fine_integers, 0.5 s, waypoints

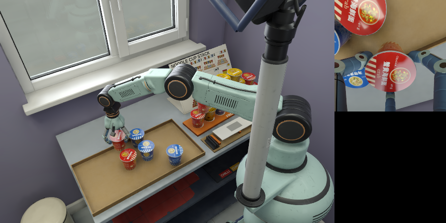R 558 405 111, 2 0 -100, 85 53 1, 68, tips 0 -41 146, 37 21 146, -37 21 146. Base. Camera -333 659 1014, 65 -39 -65, -55 -84 -4
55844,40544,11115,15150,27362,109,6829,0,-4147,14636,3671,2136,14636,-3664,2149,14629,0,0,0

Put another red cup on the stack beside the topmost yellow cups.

55549,36084,18087,15498,27211,65,5355,0,-3162,14463,2411,1426,14371,-2446,1455,14373,2,-1,0
